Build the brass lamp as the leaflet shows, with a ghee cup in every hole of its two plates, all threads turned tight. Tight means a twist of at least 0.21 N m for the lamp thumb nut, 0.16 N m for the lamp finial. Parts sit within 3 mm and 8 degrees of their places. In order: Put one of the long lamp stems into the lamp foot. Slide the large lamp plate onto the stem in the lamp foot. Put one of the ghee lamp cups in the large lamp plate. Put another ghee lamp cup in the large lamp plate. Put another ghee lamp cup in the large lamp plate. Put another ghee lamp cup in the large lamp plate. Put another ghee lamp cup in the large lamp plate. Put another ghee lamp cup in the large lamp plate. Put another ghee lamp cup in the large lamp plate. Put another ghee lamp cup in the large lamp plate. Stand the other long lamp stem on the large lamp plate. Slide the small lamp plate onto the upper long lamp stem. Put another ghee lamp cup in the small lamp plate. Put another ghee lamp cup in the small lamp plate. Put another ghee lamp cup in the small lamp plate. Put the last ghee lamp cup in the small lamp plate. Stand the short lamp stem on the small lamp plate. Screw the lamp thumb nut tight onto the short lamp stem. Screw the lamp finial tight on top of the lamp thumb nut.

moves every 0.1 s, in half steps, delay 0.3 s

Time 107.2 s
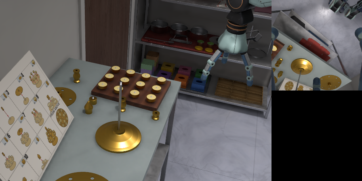C534 R583653508500600500489500401142t500418647i571541647m429541647e636559446

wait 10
B502498501
B507493503
B514487505
B521481508
B528475510
B533471512
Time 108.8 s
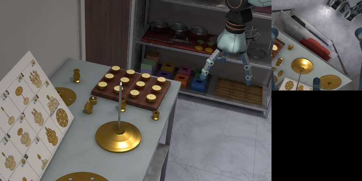C534 R581653509499600501489501401142t500418647i571541647m429541647e635559448

B535468513
B536467514
B537466514
B536467513
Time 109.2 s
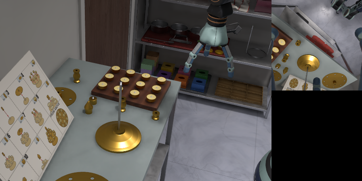C534 R567653520499600500492500400142t500418647i571541647m429541647e625559459

B534469512
B530473511
B525478509
B518483507
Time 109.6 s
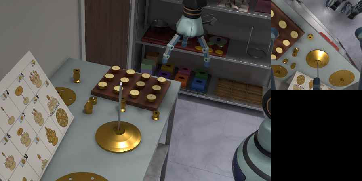C534 R550653533500600500497500400142t500418647i571541647m429541647e610559474

B511489505
hold
hold
hold
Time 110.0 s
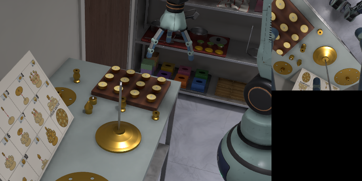C534 R539653541500600500499500400142t500418647i571541647m429541647e599559485

hold
hold
hold
hold
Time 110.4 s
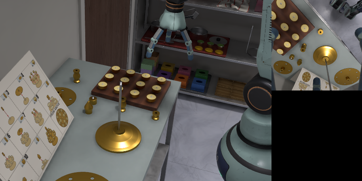C534 R539653541499600500499500400142t500418647i571541647m429541647e598559486

hold
R490504505500502500500t500512500i490494500m510494500
R478510513497506500500
R464516519497512500500t500510499i491495499m509495499
R456520525497516500500t500507499i491495499m509495499
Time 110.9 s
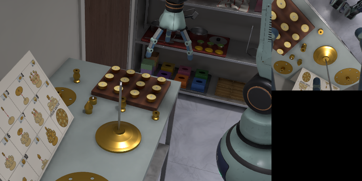C534 R539653541500600500499500400142t500418647i571541647m429541647e598559486

R447524530494520500500t500506500i490495500m510495500
R438528533493526502500t500506500i490494500m510494500
R434528535493528502500t500506500i489494500m511494500
R437528535495530503500t500507500i490494500m510494500
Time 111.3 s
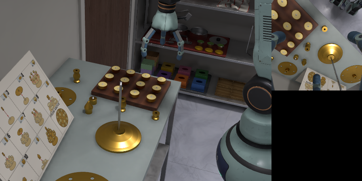C534 R530657546500600498489498401115t500433646i557533646m444533646e588561495

R438528533493532505500t500508500i490494500m510494500
R438528533492534506500t500508500i490494500m510494500
R437528535492534506500t500509500i490494500m510494500
R437528535493534505500t500509500i491495500m509495500
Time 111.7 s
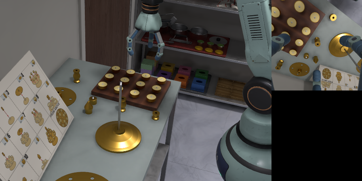C534 R518662552498600493471493405094t500440646i545526647m455526647e579566503

R437528535492536506500t500511500i496497500m504497500
R437528535493538507500t500512500i496498500m504498500
R438530536493538507500t500504500i499499500m501499500
R438528533495536509500t500508498i486492496m514492496
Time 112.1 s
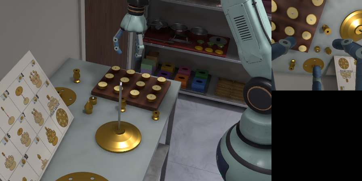C534 R504668559493599488448486416069t500451647i534520647m466520647e568573513

R438528533495536509500t500505500i499500500m501500500
R438528533495536509500t500512498i487493496m513493496
R438528533496536510500t500501501i505503502m494503502
R438528533496536510500i505503501m495503501
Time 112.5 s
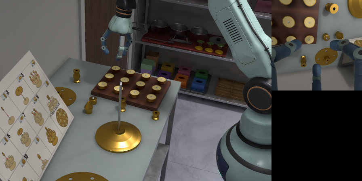C534 R490674566485598485428479434054t500461646i529516646m471517646e560582521

R437528535496534510500
R438528533499532510500
R437528532499532510500
R438528533499530510500
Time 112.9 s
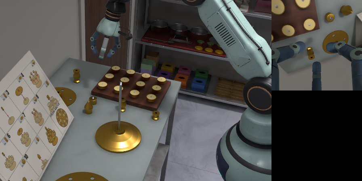C534 R476681574475596487414472457047t500467646i526515646m473515646e553591528

R441530533501526508500
R444530530501524508500
R451528526499520507500
R460526521500516506500
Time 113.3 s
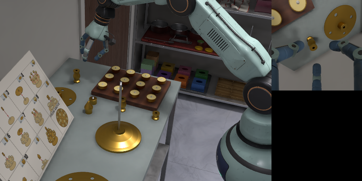C534 R462687581467594492408466479053t500465647i530517646m470517646e547603533

R474526514502510504500
R485524508
R493522505501502501500
R499522501
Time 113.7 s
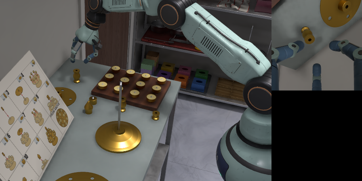C534 R451693586462593496408462493053t500465647i530517646m470517646e541615536

R500512500
hold
hold
R504524501t500505500i496498500m504498500
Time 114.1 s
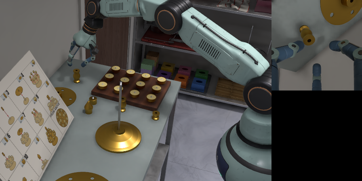C534 R449698587461592498408461495053t500465647i530517646m470517646e540619537

R508548499
R506558500t500505500i496498500m504498500
R504554498t500505500i496498500m504498500
R503546500t500505500i497498500m503498500
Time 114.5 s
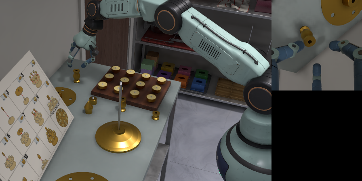C534 R450700587461592498408461495051t500466647i529517646m471517646e540619537

R500534500t500505500i497498500m503498500
R500522500t500505500i497498500m503498500
R500510500t500505500i497498500m504498500
Rt500505500i497498500m504498500
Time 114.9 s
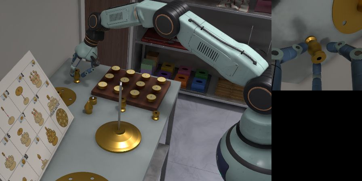C534 R451712587461592498408461495039t500474647i524515646m476515646e539624538

Rt500505500i496498500m504498500
Rt500499500i496498500m504498500
Ri496498500m504497500
Rt500504499i497498499m503498499
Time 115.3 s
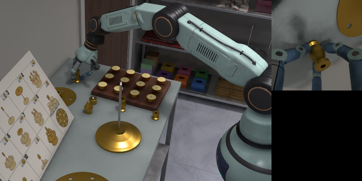C534 R451715587461592498408461495029t500480647i521512646m480512646e538625538

Rt500510497i492495496m508495496
Rt500514495i486492493m514492493
Rt500512494i485492492m514492492
R500496500i486491492
R500478500t500511495
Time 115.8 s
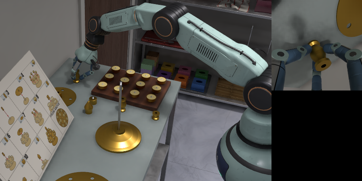C534 R451715587461592498408461495025t500481647i519511647m482511647e538625538

R501458499t500507497i491494495m509495496
R508442488500494500500
R517436472500490500500t500508496i490494495m510495495
R528430450500484500500t500510496i488493494m512494494
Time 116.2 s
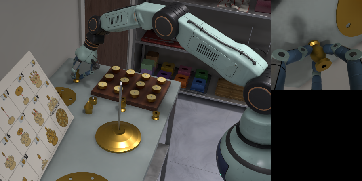C534 R451713587461592498408461495023t500483646i518511646m483510646e539624538

R540432428499480499500t500511495i486492493m513493493
R546436418499476499500m514493493
R549440412499474499500t500511495
R549444412499474499500
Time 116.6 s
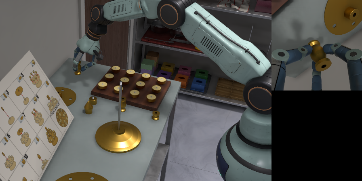C534 R454700581461592496409461488023t500482646i518511646m482510646e542610534

R550444413499472499500
R549444412499470499500
R549444412499470499500
R549444412499470499500
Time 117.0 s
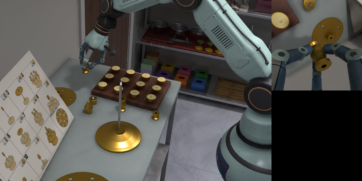C534 R465687563463592489412461472023t500483646i518511646m483510646e551591523

R549444412499468499500
R549444412499470499500
R549444412499472499500
R549444412499472499500
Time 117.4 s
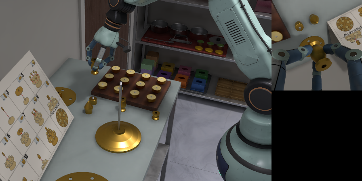C534 R476675544466592481421461454023t500483646i518511646m483510646e561577512

R547444414499472499500
R547446414499476499500
R547450416499478499500m514494494
R541460427499482499500
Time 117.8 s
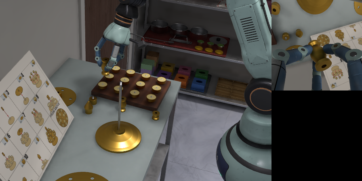C534 R487663525470592475432461438023t500483646i518511646m483510646e573568501

R531474442499488499500
R518496465499494499500
R508514485
R501514496
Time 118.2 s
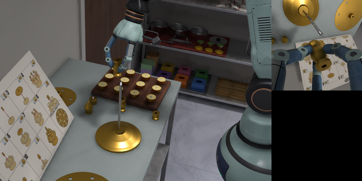C534 R497652507475592470443461428023t500483646i518511646m483511646e586562492

hold
hold
hold
R501500501
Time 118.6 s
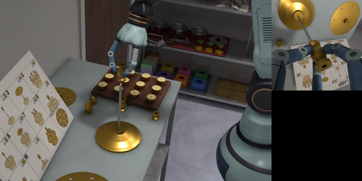C534 R500654503476592469444461427023t500483646i518511646m483511646e588561490

R499502504501500501500
R499504504t500511495i485493493m514494493
R499508501
R500510500
R500510500
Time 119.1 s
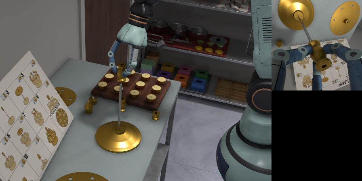C534 R500654503476592470445461426023t500483646i518511646m483511646e588561490

R500510500
R500510500
R500508500
hold
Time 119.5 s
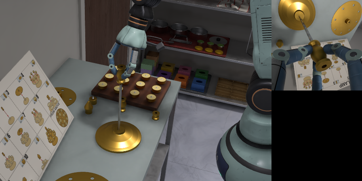C534 R500656503476592470445461426023t500483646i518512646m483511646e587561491

hold
hold
R500516500
R500534500499500501500
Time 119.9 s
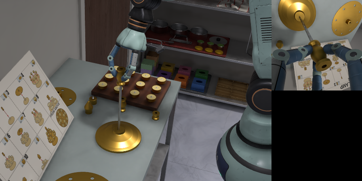C534 R500658503476592470445461426023t500483646i518512646m483511646e586561491

R501552501495500503500
R501564501492500506500
R501570501488500508500
R501570501488500508500
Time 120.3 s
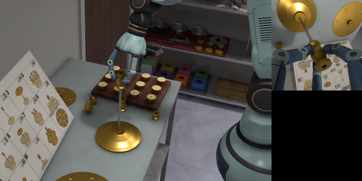C534 R500664503475591468445459427023t500483646i518512646m483511646e583562492

R500570500492500506500m515495493
R500572500496500504500
R501572499
R500570497
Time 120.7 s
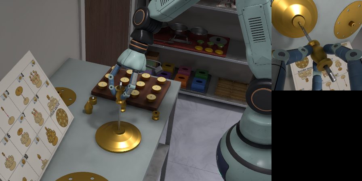C534 R500678503471588461447452430023t500483646i518512646m483511646e577565496

R500570497
R499566499
R499556499
R500546497
